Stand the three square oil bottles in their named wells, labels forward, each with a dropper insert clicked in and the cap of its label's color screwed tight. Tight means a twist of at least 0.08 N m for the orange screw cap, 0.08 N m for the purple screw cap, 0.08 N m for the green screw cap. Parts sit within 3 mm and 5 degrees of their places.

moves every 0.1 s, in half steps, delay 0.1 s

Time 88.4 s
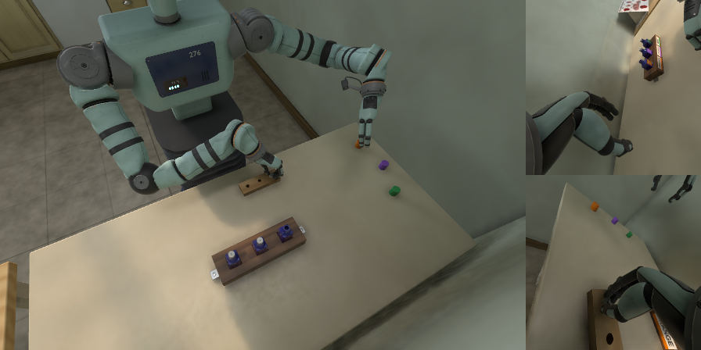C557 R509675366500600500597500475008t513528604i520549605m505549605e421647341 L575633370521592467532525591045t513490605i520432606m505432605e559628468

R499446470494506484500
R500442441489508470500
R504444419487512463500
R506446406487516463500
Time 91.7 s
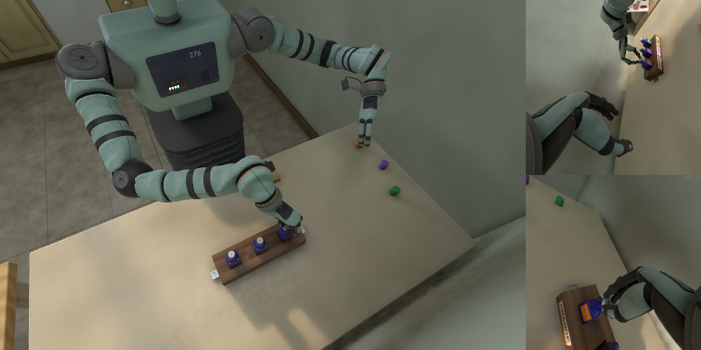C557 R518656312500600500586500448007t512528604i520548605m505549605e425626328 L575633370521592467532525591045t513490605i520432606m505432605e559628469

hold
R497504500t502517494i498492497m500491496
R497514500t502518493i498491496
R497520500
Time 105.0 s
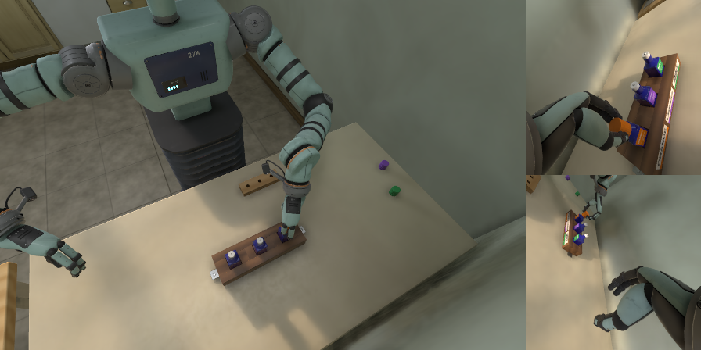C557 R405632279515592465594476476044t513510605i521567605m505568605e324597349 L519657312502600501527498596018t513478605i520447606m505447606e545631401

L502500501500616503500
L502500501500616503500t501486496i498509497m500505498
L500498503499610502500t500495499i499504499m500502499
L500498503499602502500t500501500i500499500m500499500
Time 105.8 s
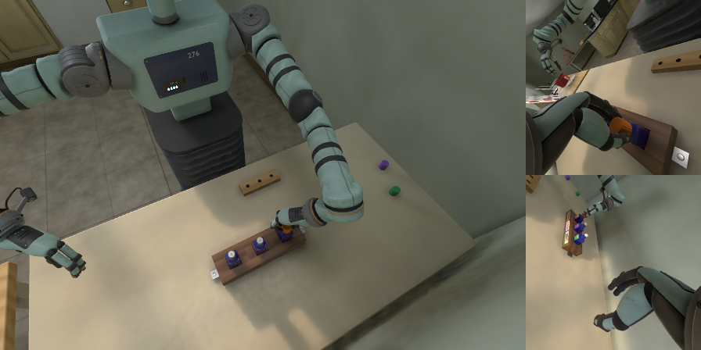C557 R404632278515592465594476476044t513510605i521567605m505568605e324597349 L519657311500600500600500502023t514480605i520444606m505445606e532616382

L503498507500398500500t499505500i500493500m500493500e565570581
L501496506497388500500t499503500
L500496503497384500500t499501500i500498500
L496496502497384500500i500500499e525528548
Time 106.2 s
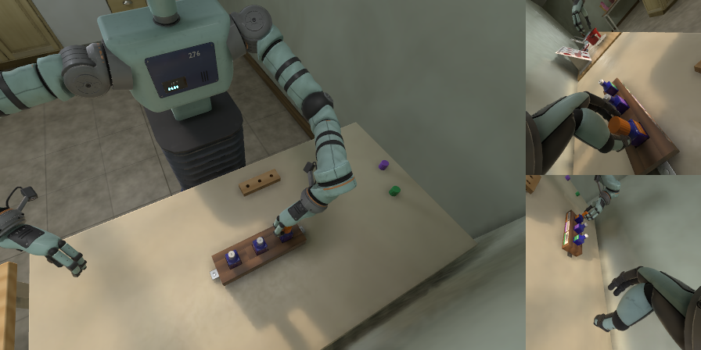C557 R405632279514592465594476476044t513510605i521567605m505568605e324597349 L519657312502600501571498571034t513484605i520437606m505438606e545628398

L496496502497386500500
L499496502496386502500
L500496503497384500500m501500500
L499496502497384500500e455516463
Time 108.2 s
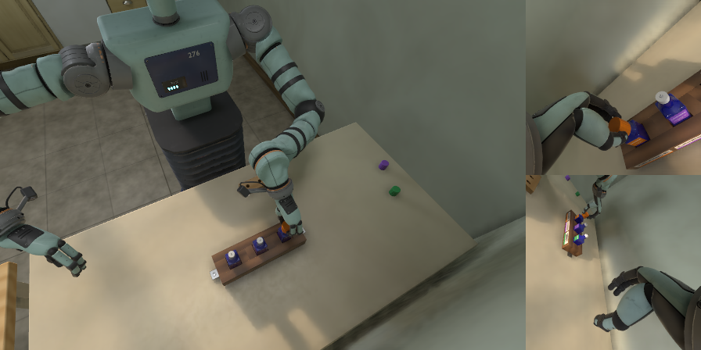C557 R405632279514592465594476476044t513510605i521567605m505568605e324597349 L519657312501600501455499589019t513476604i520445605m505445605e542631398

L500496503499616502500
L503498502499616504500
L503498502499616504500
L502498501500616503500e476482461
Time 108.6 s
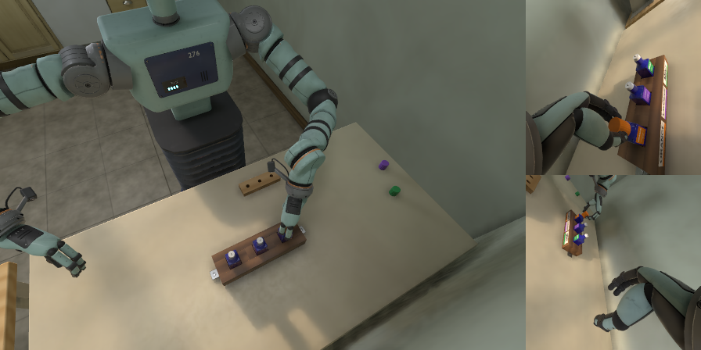C557 R405632279515592465594476476044t513510605i521567605m505568605e324597349 L519657312501600501540498592018t513476604i520445605m505445605e547627401

L502498501500614503500
L499498502500612503500t500493498i499504499m500504499
L499498502499606502500t500501500i500501500m500501500
L500496503500588500500i500499500m500499500
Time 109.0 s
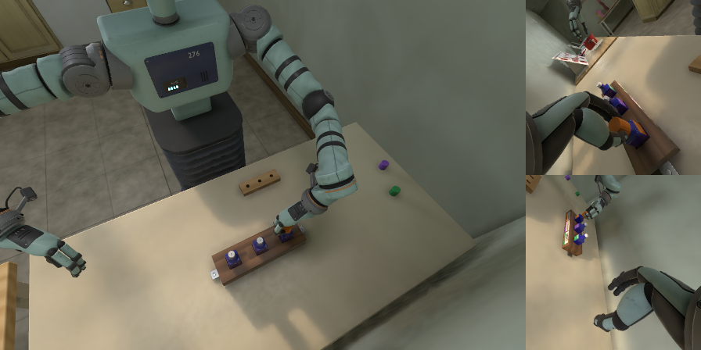C557 R405632279514592465594476476044t513510605i521567605m505568605e324597349 L519657312500600500596500529019t513477604i520445605m505445605e536619385

L499496504500548500500t500501500i500498500m500498500
L499496504501500498500t500501500i500497500m500497500
L502496504500444497500t499502500i500497500m500497500
L504498505500406497500t499505500i500495500m500495500
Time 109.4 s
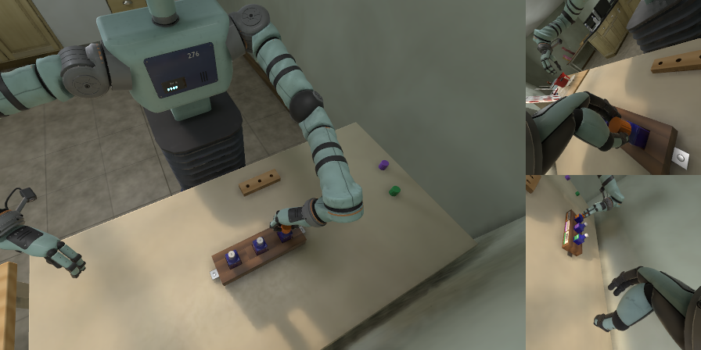C557 R404632278515592465594476476044t513510605i521567605m505568605e324597349 L519657311500600501600499509024t513479605i520443605m505443605e536618385

L503498507500390500500
L499496504499386502500t500503500e549542572
L498496503496384502500
L499496502497384500500
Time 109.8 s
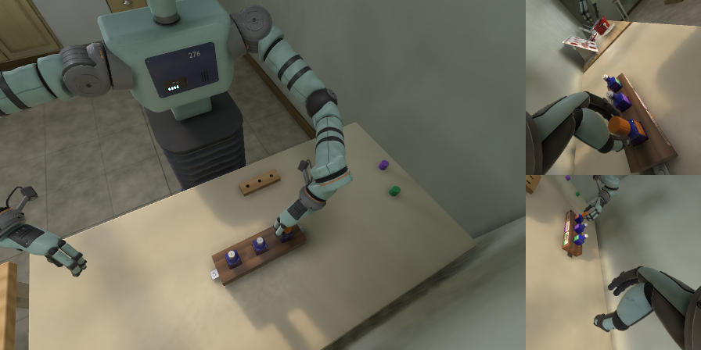C557 R405632279514592465594476476044t513510605i521567605m505568605e324597349 L519657312501600502561498579032t513483605i520438605m505438605e547627400

L497496500497386500500e502510511
L499496502497386500500
L500496503497386500500
L502496501498384499500
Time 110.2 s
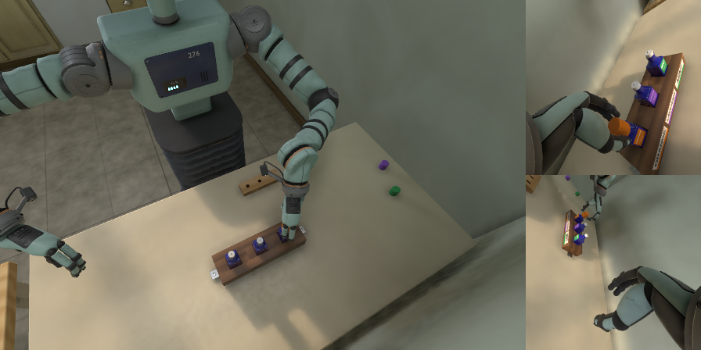C557 R405632279514592465594476476044t513510605i521567605m505568605e324597349 L519657312500600501478498598033t513483605i520438605m505438605e545629399

L500496500498384499500
L499496502500386497500t500496500i500503500m500503500
L500496503500384497500t500494500i500505500m500505500
L499496502501396496500i500505500m500505500
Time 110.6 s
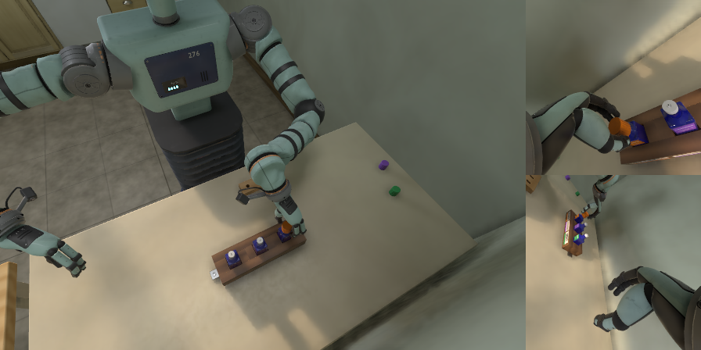C557 R405632279514592465594476476044t513510605i521567605m505568605e324597349 L519657312498600500411499545030t513482605i520439605m505440605e528632387

L498498503502440497500t500495500i500505500m500505500
Lt500495500i500505500m500505500
Lt500501500i500505500m500500499
L501496506500500497500t500495499i499502500m500502499
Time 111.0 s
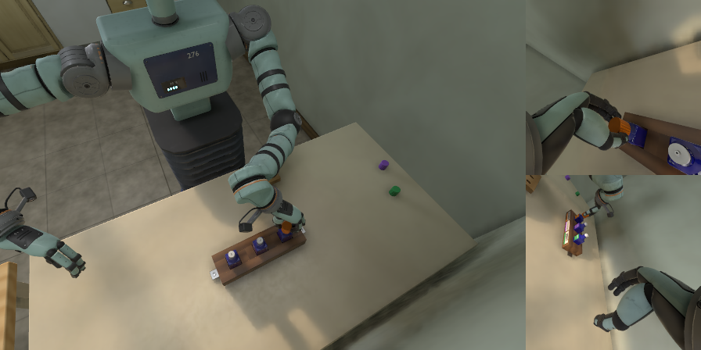C557 R405632279514592465594476476044t513510605i521567605m505568605e324597349 L519657312500600500400500509021t513479605i521445606m505444606e518633383

Lt501488497i499504499m500504498
L498498503500500500500t502484495i499505498m500506498
Lt501488496i499504498m500505498
Lt501488497i499506498m500507498
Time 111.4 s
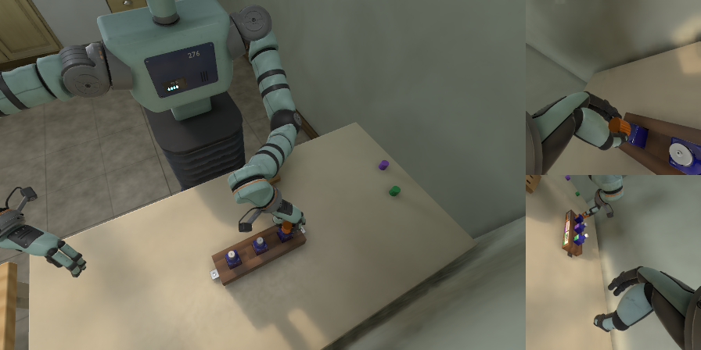C557 R405632279514592465594476476044t513510605i521567605m505568605e324597349 L519657312500600500400500509019t513476604i520445606m506444605e518633383

Li499507498
L502494504
hold
L499496504t501487496
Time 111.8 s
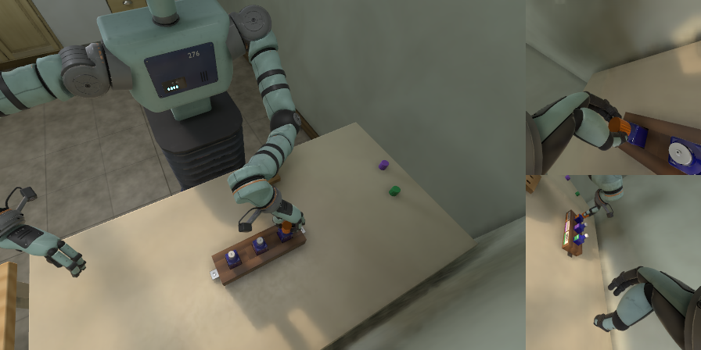C557 R405632279514592465594476476044t513510605i521567605m505568605e324597349 L519657312500600500400500509019t513477604i521445605m506445605e518633383

Lt501486496
Lm499507498
L499494504500502500500t501486496i498507498
L500494503500538500500
L500496503499584502500t501485496
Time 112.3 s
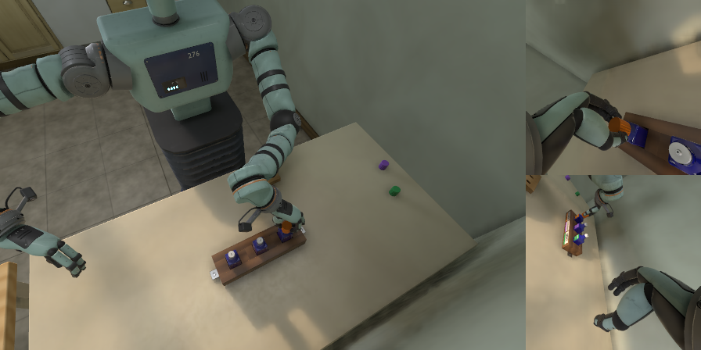C557 R405632279514592465594476476044t513510605i521567605m505568605e324597349 L518657312500600500401500514019t513477604i520445605m505445605e522632384

L501498506500610503500t501483495i499508498m500508497
L503496507502618501500
L502496504499618502500i499509498
L500496503499616502500
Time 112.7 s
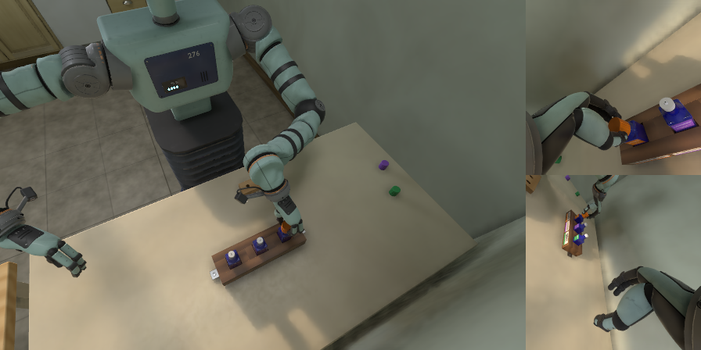C557 R405632279514592465594476476044t513510605i521567605m505568605e324597349 L519657312501600501442499581019t513476604i520445605m505445605e542629396

L500496503499616502500
L500496503500616503500
L503498502500614503500
L503498502500614503500
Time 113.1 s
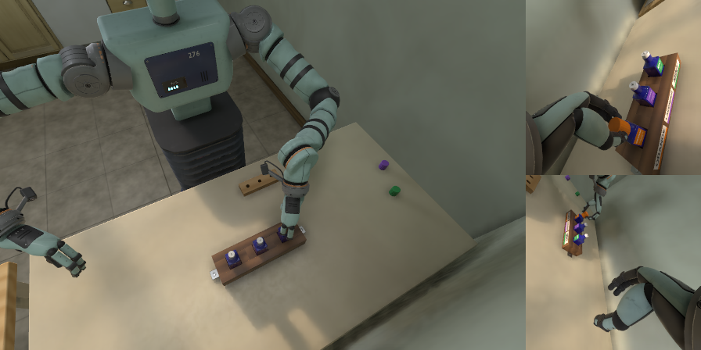C557 R405632279515592465594476476044t513510605i521567605m505568605e324597349 L519657312502600502525498597019t513476604i520445606m505445605e549626402

L502496501500616503500
L502496501500616503500t500486496i499507498m500507497
L499496502500612503500t500494499i499503499m500503499
L499496502499606502500t500501500i500499500m500499500
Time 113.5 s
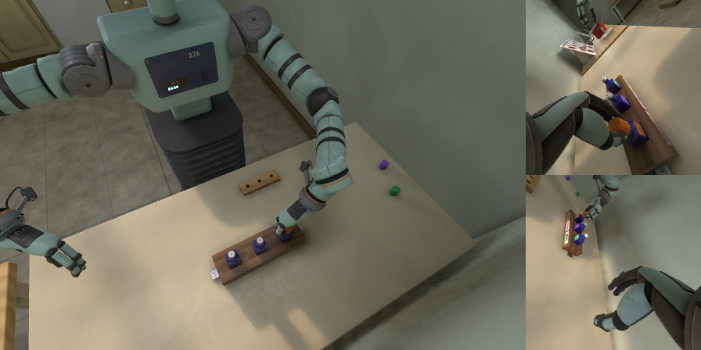C557 R405632279514592465594476476044t513510605i521567605m505568605e324597349 L519657312501600501591499542019t513477604i520445606m505445605e540620389

L499496504500576500500t500501500
L499496504501532498500t500501500i500498500m500498500
L499496504501478498500t500501500i500498500m500497500
L504498505501426498500t500504500i500495500m500495500
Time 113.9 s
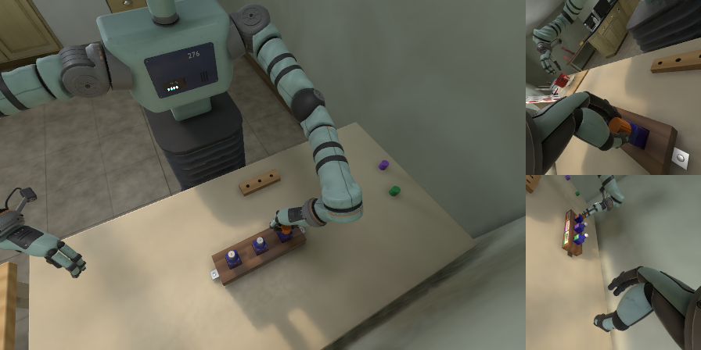C557 R404632278515592465594476476044t513510605i521567605m505568605e324597349 L518657311500600500600500502023t513479605i520443606m505443605e534615382

L505498506498396499500t499505500i500494500m500495500
L503496507498386499500i500496500e562546579
L499496504499386502500t500502500
L496496502496384502500
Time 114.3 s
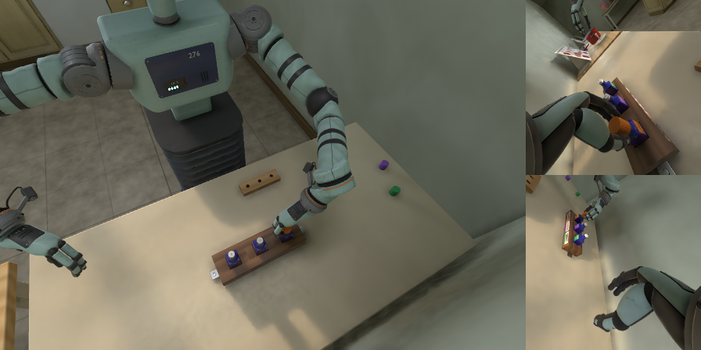C557 R405632279514592464594476476044t513510605i521567605m505568605e324597349 L519657312502600502570498571033t513483605i520438606m505438605e547624399

L496498502497384500500e516510526
L499498502497386500500
L499496502497386500500m501500500
L500494503497384500500
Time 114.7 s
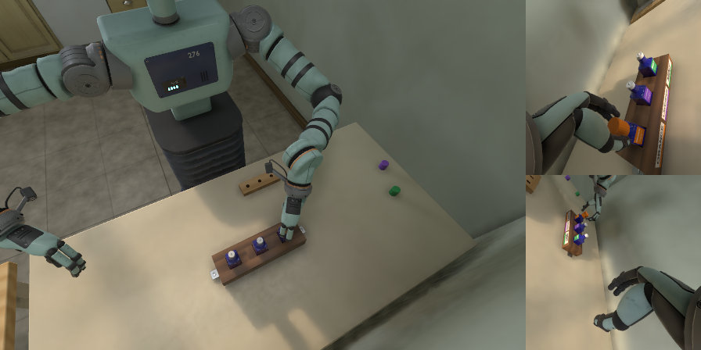C557 R405632279514592465594476476044t513510605i521567605m505568605e324597349 L519658312500600502491498600033t513484605i520438606m505438605e548625400

L502496501498384499500
L500496500498384499500
L499494502500384497500t500494500i500507500m500505500
L499494502501384496500
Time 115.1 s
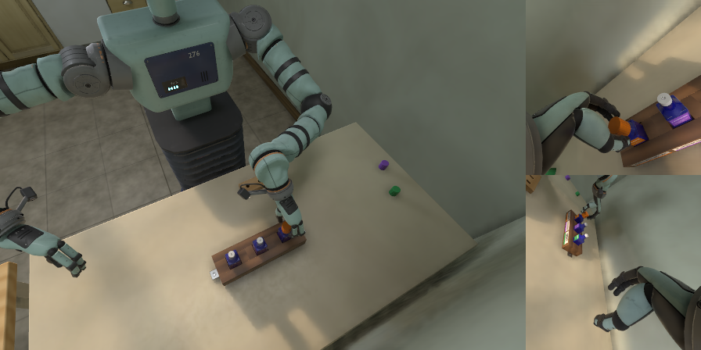C557 R405632279514592465594476476044t513510605i521567605m505568605e324597349 L519658312498600501418498557033t513484605i520438606m506438605e534627388

L499496502499412494500t500494500i500507500m500505500
L498496503498458496500t500495500i500507500m500505500
L501496506500488497500t500495500i500507500m500505500
Lt500496499i499503499m500502499
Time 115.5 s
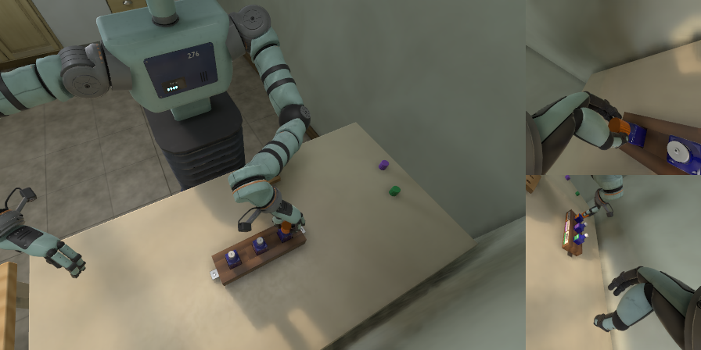C557 R404632278514592465594476476044t513510605i521567605m505568605e324597349 L518657312500600500400500509021t513478605i521446606m506443606e524627382

Lt501489497i498505498m499503498
Lt502483494i498507497m499506497
L499496504500530500500t502483494i499508497
L500496503499576502500t502483495i499510497m500508498
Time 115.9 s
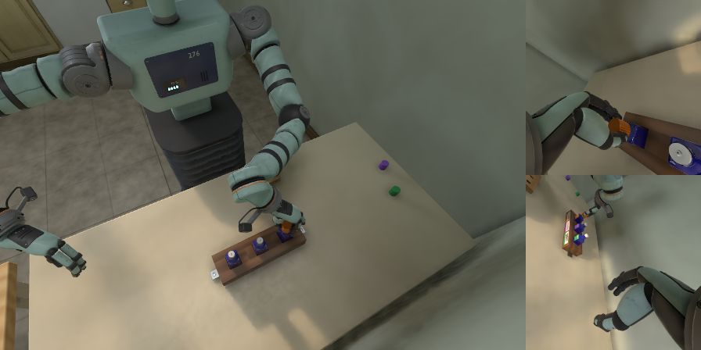C557 R405632279514592465594476476044t513510605i521567605m505568605e324597349 L519657312500600500401500512019t513476604i520446606m505444605e526628383

L502498504499606502500i498511497m500509497
L501496506500616500500
L501496506500618500500m500508497
L500498503500616503500
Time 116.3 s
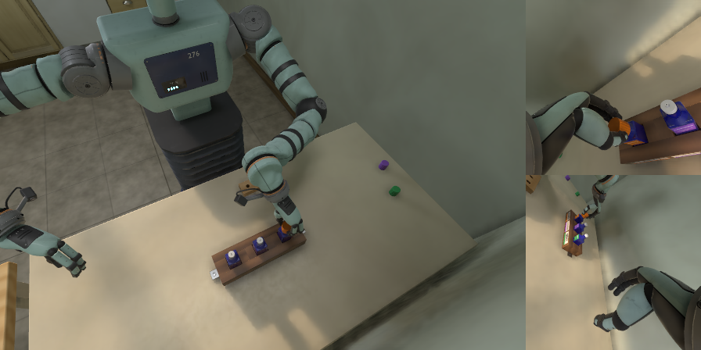C557 R405632279514592465594476476044t513510605i521567605m505568605e324597349 L519658312501600501438500579018t513477605i520446606m505445605e543627396

L500496503500616503500
L500496503500616503500
L503498502500614503500
L503498502499614504500
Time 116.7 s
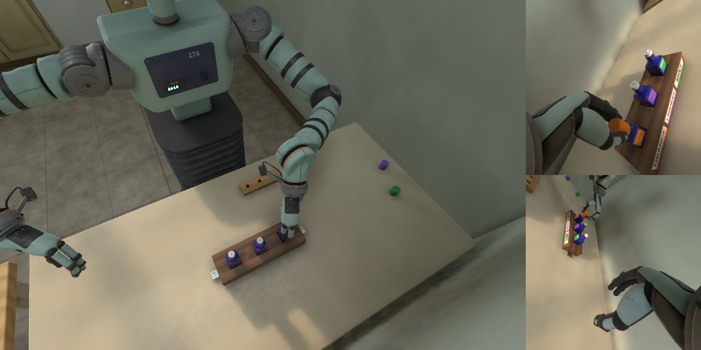C557 R405632279515592465594476476044t513510605i521567605m505568605e324597349 L518658312502600502521498598018t513477605i520446606m505445605e550624402

L503496502499616504500
L502496501500614503500t500483495i499509497m500507498
L499496502500612503500t500492498i499505499m500503499
L499496502500606503500t500501500i499500500m499500500
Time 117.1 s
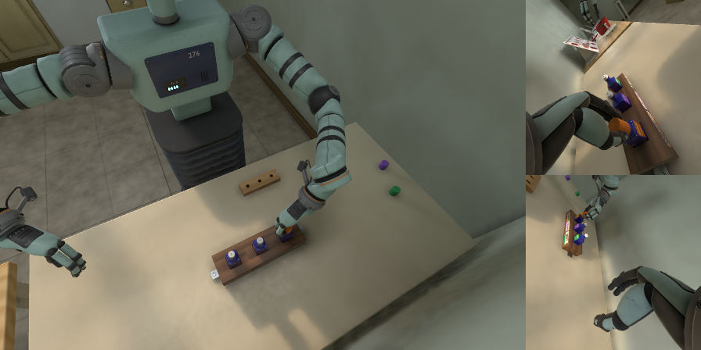C557 R405632279514592465594476476044t513510605i521567605m505568605e324597349 L519658312501600501588499547018t513477605i520446606m506445605e541620390

L499496502500586500500i500499500m500499500
L499496504500544500500t500501500i500498500m500498500
L498496506501494498500t500501500i500498500m500497500
L501496506501442498500t499503500i500497500m500496500
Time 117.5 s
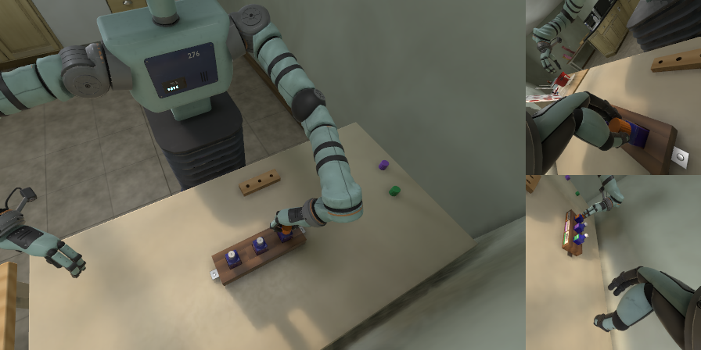C557 R404632278515592465594476476044t513510605i521567605m505568605e324597349 L519658312500600500600500501023t514479605i520444606m505443605e533614382

L504498505500408500500t499506500i500493500m500494500
L503498507499394502500t499505500i500494499m500496500
L499496504499392502500t499502500i500496499
L498496503499392502500e537514551
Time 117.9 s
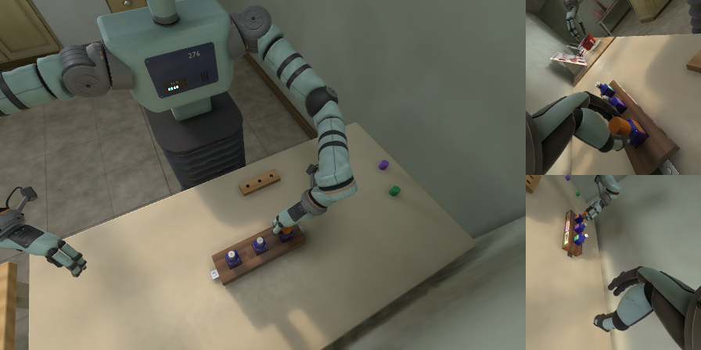C557 R405632279514592465594476476044t513510605i521567605m505568605e324597349 L519658312502600501577498564033t513484605i520438606m505438605e548622398

L496496502497394500500
L499496502497394500500
L500496503499392502500t500493500i500504500m500505500
L502496501497392500500e474508474
